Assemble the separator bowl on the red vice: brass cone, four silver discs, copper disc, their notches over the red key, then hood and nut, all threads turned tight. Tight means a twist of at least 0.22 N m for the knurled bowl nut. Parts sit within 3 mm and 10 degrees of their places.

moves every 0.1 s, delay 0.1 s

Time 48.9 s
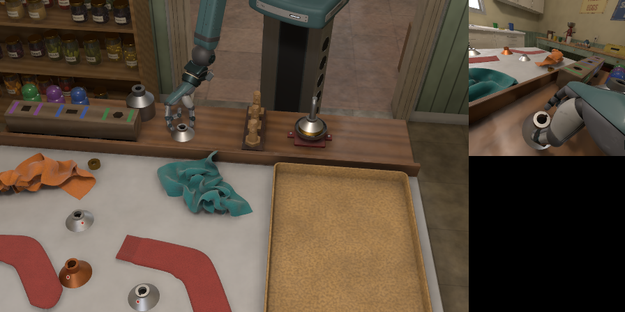C544 R456778572515585449404500471030t515515624i515577625m506543570e498655639

hold
R500499500501499501500
R500499498509492504500
R500499496517483507500
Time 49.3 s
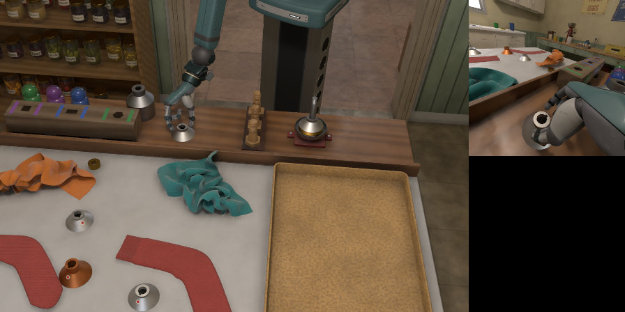C544 R456778572516588454406500467029t515516624i515578625m506543574e498654639

R500498495520477510500
R501498496520474512500
R502498496518472513500
R502499496516471514500
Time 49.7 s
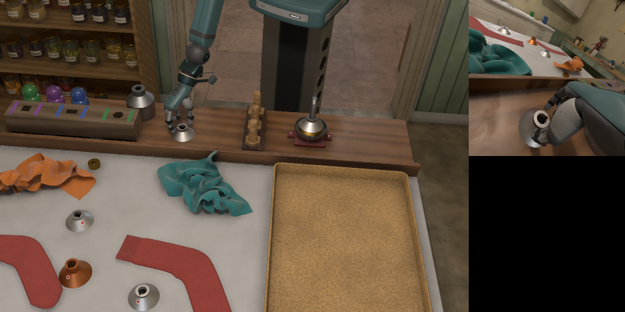C544 R456777572510599487424499434029t515516624i515578625m506543574e500653639

R503500497514471516500
R504500498512471517500
R504500498510471518500
R504500499508472519500
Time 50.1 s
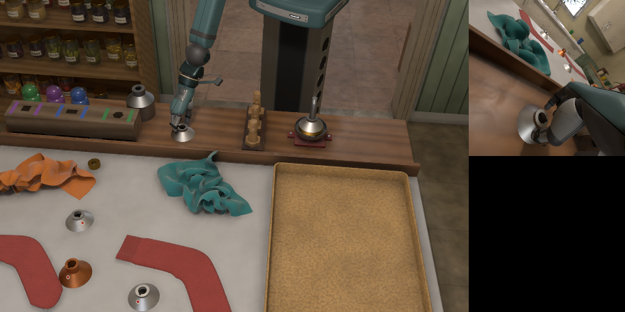C544 R457777571487599505459499409029t515516624i515578625m506543574e501653638

R504501500506478516500
R503500500503485512500
R501500500502492507500
R501500500501497502500
